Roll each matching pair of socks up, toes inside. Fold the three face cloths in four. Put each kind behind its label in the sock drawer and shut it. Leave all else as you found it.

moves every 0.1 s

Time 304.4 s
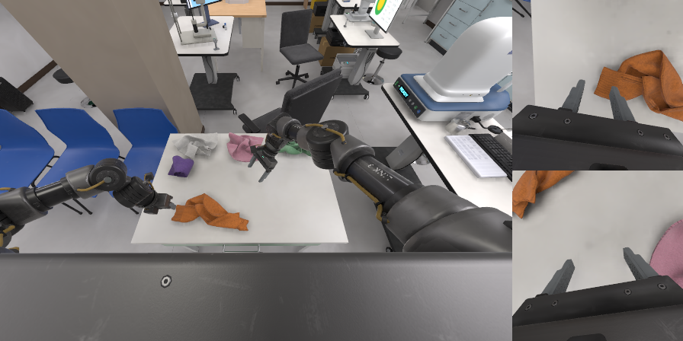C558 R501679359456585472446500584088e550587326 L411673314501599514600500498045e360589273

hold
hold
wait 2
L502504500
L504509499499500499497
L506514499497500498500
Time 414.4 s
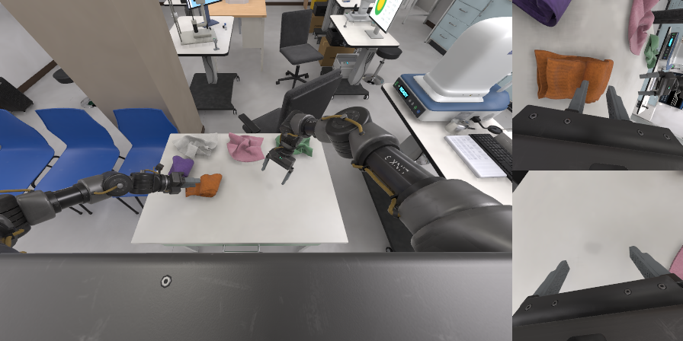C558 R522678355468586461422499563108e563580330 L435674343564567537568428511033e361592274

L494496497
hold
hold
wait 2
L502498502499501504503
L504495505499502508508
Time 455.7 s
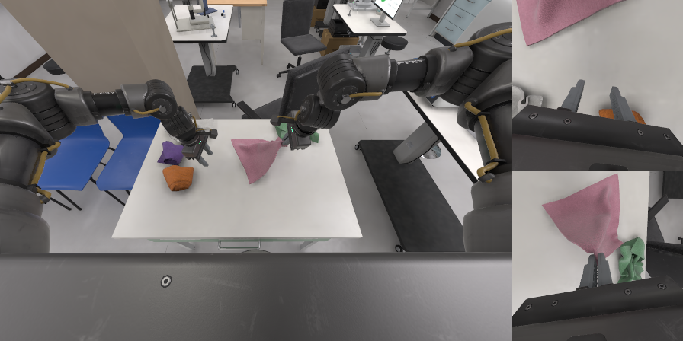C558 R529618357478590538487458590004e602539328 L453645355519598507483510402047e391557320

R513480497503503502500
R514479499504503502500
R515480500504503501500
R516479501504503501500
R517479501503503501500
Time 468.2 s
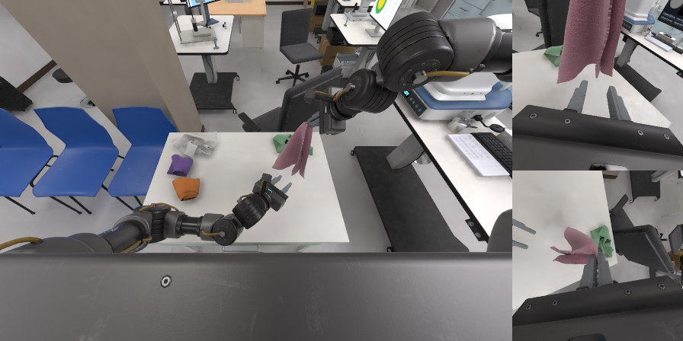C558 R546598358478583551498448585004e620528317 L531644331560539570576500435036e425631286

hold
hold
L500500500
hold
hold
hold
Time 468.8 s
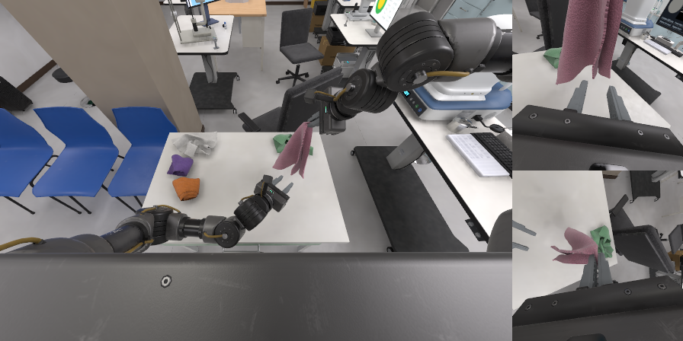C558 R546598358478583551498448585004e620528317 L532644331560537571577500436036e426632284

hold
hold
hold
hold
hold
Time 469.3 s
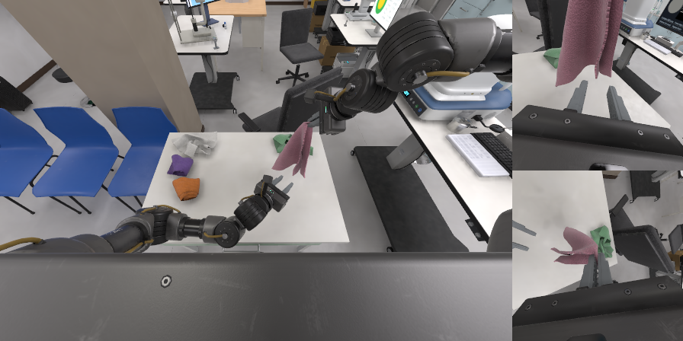C558 R546598358478583551498448585004e620528317 L532644331560537571576500436036e426632284

hold
hold
hold
hold
hold
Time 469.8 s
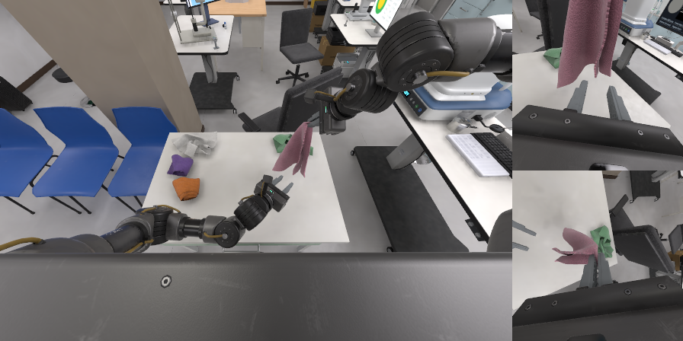C558 R546598358478583551498448585004e620528317 L532644331560537571576500436036e426632284

hold
hold
hold
L502500504500501500500
L504501508500502499497
L506502514501503499500
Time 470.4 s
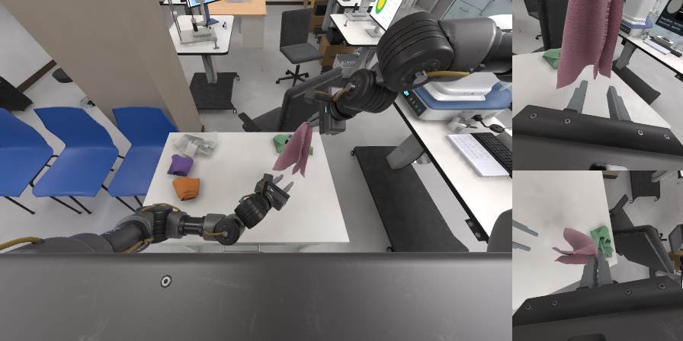C558 R546598358478583551498448585004e620528317 L533644332561537570576500435036e426631286

L508504517501505499500
L510504518502506499500e497487519
L511505517501505498500e499488517
L513505516501504498500
L514505516501503499500
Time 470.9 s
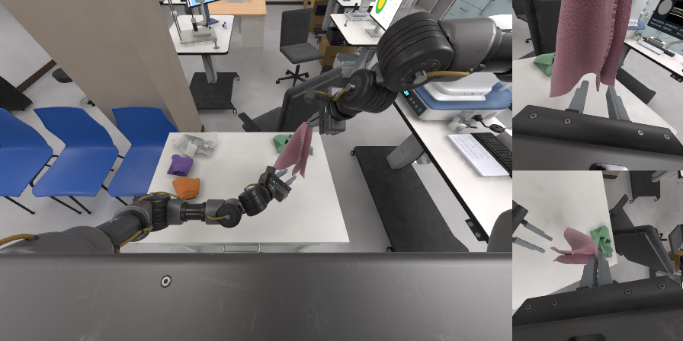C558 R546598358478583551498448585004e620528317 L538647341567533567571500429033e426626293

L514505515501502500497
L514506514
L512505511
L509504507
L505502503
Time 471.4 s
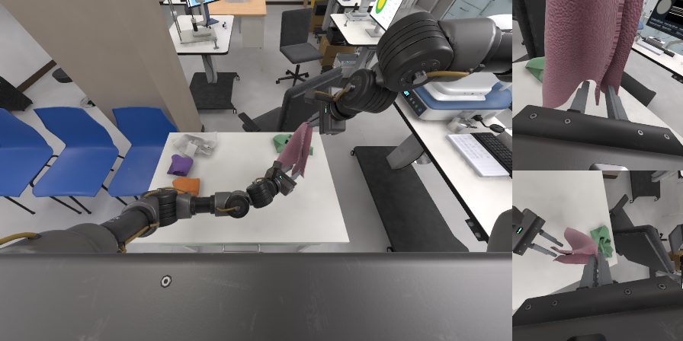C558 R546598358478583551498448585004e620528317 L544649347568533566570500428030e431625296

hold
hold
hold
hold
hold
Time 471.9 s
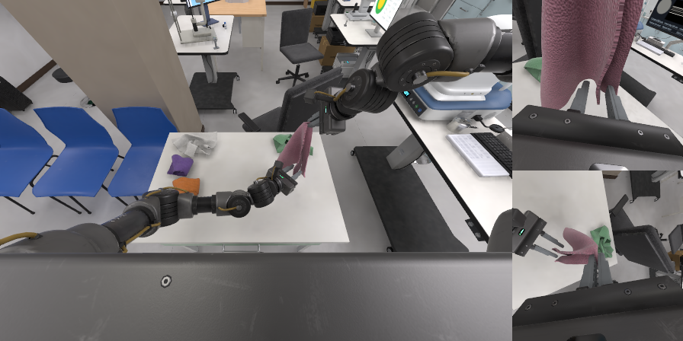C558 R546598358478583551498448585004e620528317 L544649347568533566570500428030e432625296

L500500500
hold
hold
L500500500500500500470
hold
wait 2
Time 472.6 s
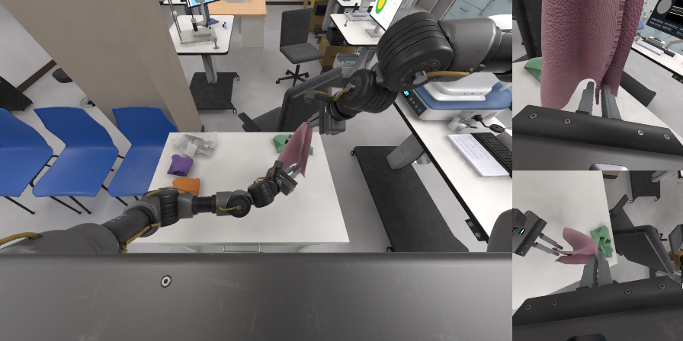C558 R546598358478583551498448585004e620528317 L544649347568533566570500428007e432625296

hold
hold
hold
hold
hold
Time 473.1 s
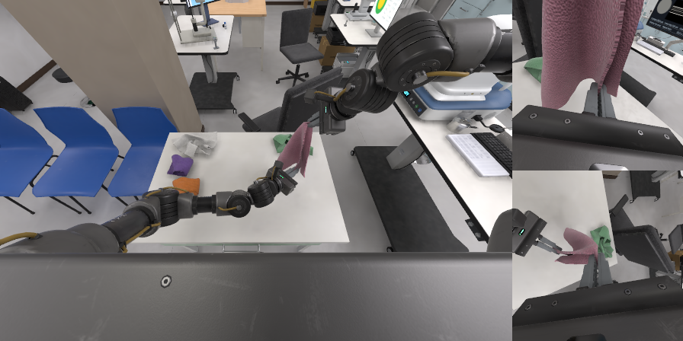C558 R546598358478583551498448585004e620528317 L544649347568533566570500428003e432625296

hold
hold
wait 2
R504499501 L498498500500502502500
R509498501500501500500 L495495501500503504500
R516497501499501500500 L492492503499505508500
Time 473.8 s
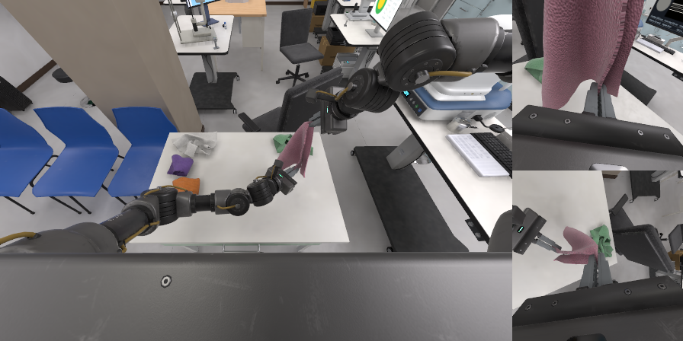C558 R548598358478583551498448585004e622528316 L543649348568535565568502427003e431624297

R520497502498501499500 L491490503499506510500
R522497502497501499500 L490488504500506512500
R521499502 L490488504500506512500e490477523
R521500501498500499500 L491488505499507512500
R520502501498500499500 L491487505499507512500
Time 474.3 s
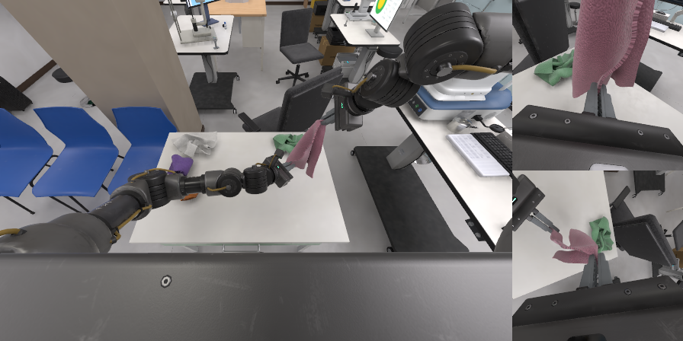C558 R558596359480586548498451587004e629529310 L539643349566548557559513420003e425614307

R520502502497501499500 L491486505499507512500
R520504501 L492486505499507512500
R519505501498501499500 L493486505499507512500
R518506500497501499500 L494486505499507512500
R517507500 L494486505500506513500
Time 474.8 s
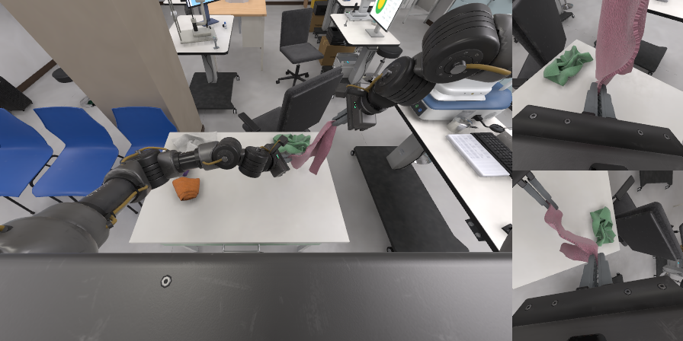C558 R567599360482588544498455589004e635531306 L535636352562561549546523414003e426602317

R517508501497501500500e508503492 L493487506500506513500
R516510501 L495487505499507512500
R516510501498501499500 L496486506499507512500
R515513500498501499500 L497486506499507513500
R515513500497500499500 L498486506500506513500
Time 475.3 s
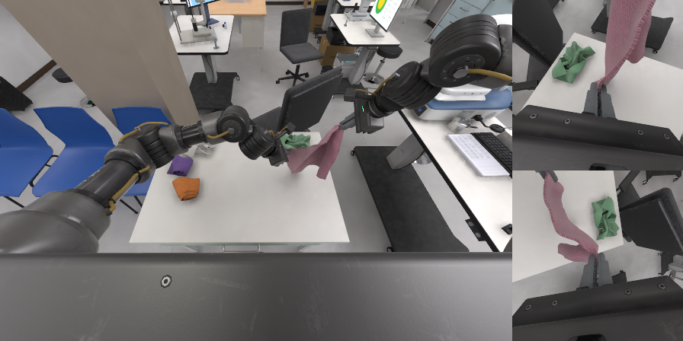C558 R575604361483590541499458591004e639534302 L532629355553573542531530410003e433588325

R514515500497500499500 L498487506499506513500
R513515500497501499500 L498487506499506512500
R511516500 L498486505499507512500e518461511
R510516499498501499500 L499486505500507512500e518456510
R510517499498501499500 L500486506500506512500e520454508
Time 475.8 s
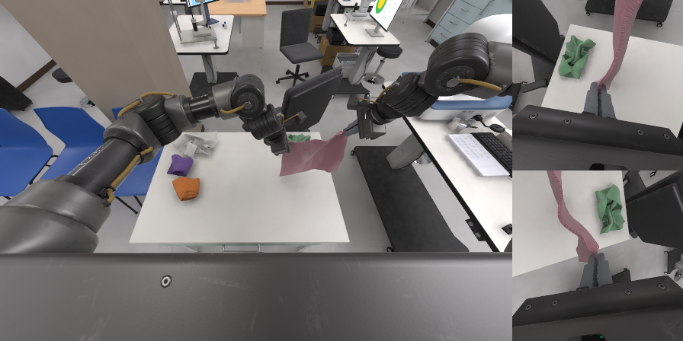C558 R582612361485592537499462593004e641538300 L531623357541584536514534407003e443570331

R509517499497500499500 L502487506499506512500e521458505
R507515499 L502489505499505510500e521464502
R505511500498500500500 L502491504500504507500e516475500
R502506500 L501495502500502504500e508487500
hold
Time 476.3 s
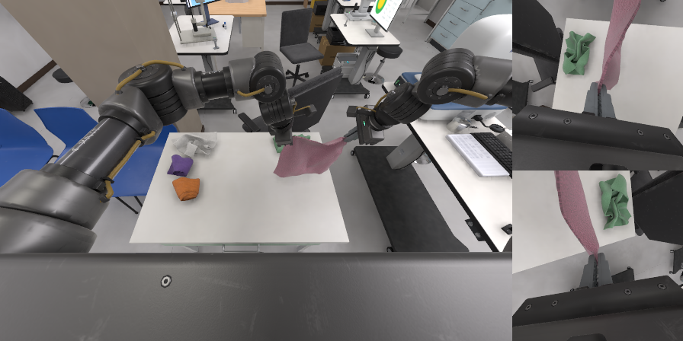C558 R585619361485593534499466594004e641542300 L532619360531589533502534406003e451555332

hold
hold
L500499500500501500500
hold
hold
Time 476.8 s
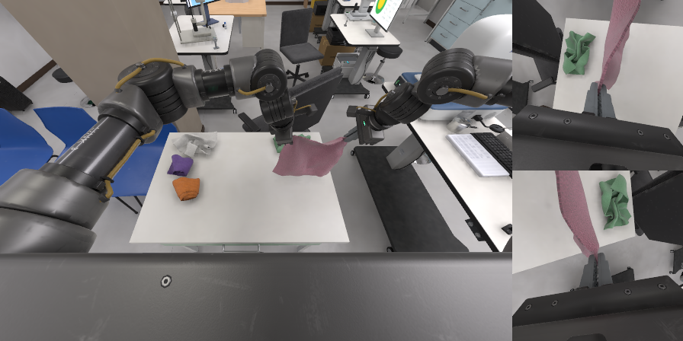C558 R585618361486593534499466594004e642541300 L532618360531589533501534406003e451555332

hold
hold
hold
hold
L500500499
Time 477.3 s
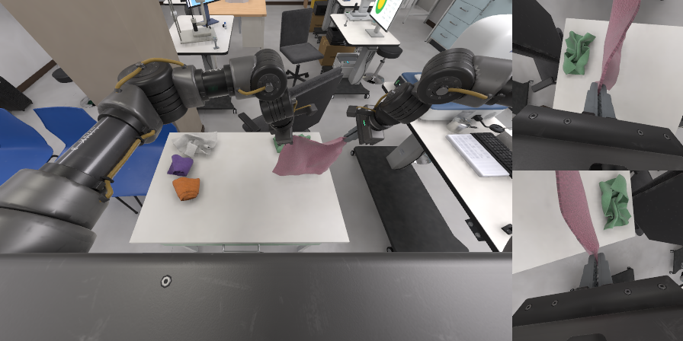C558 R585618361486593534499466594004e642541300 L532618360531589533501534406003e451555332

hold
hold
hold
hold
hold
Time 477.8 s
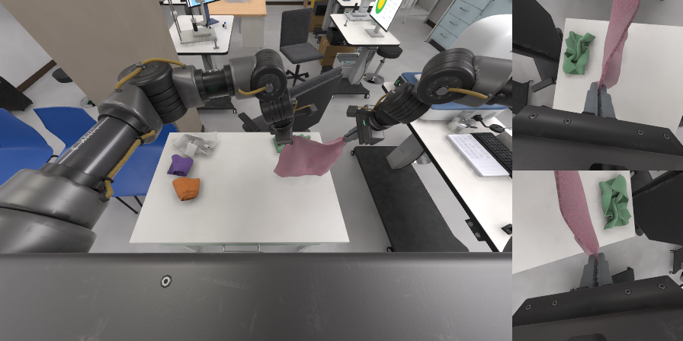C558 R585618361486593534499466594004e642541300 L532618360531589533501534406003e451555332

hold
hold
hold
hold
hold
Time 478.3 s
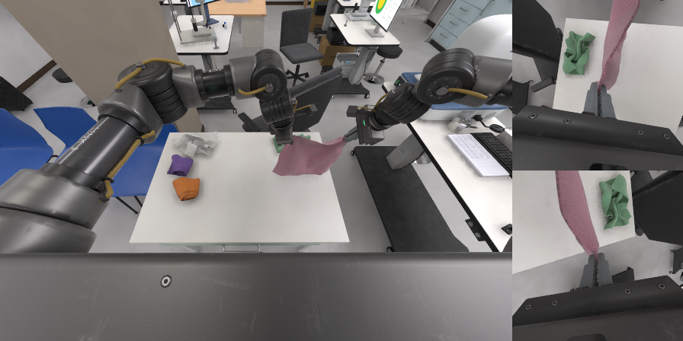C558 R585618361486593534499466594004e642541300 L532618360531589533501534406003e451555332

hold
hold
hold
hold
hold
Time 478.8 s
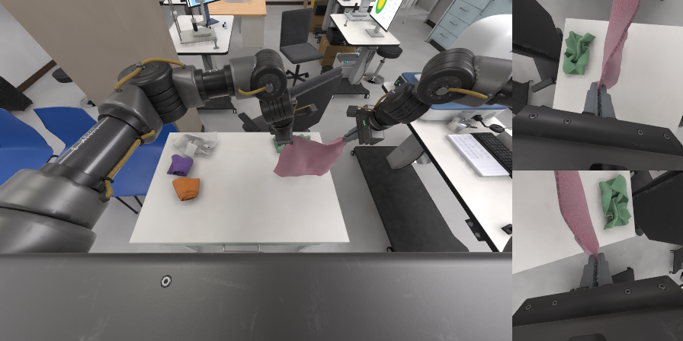C558 R585618361486593534499466594004e642541300 L532618360531589533501534406003e451555332

hold
hold
hold
hold
hold
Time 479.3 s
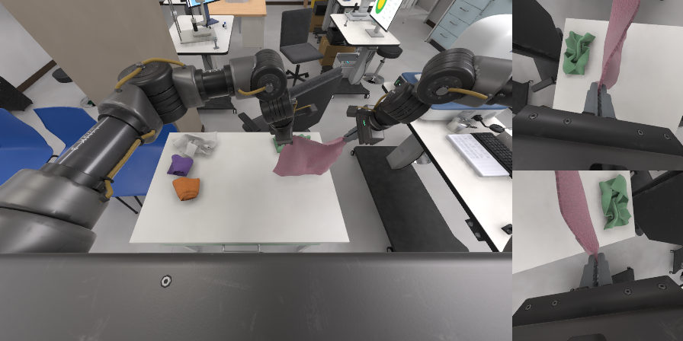C558 R585618361486593534499466594004e642541300 L532618360531589533501534406003e451555332

hold
hold
hold
hold
hold
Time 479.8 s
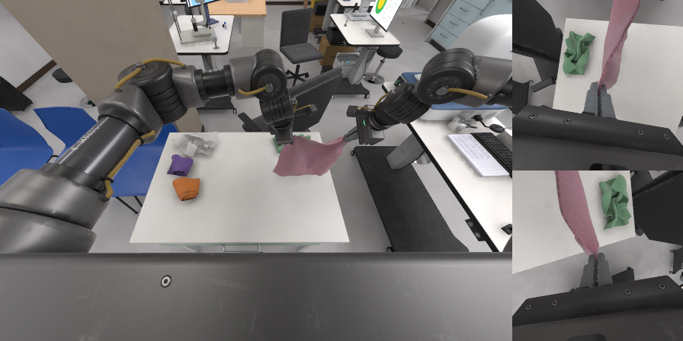C558 R585618361486593534499466594004e642541300 L532618360531589533501534406003e451555332

hold
hold
hold
R500504496 L499504497
R501509493499500500500 L498509493499500500500e496500501
R501515488498500500500 L496515488e495498501
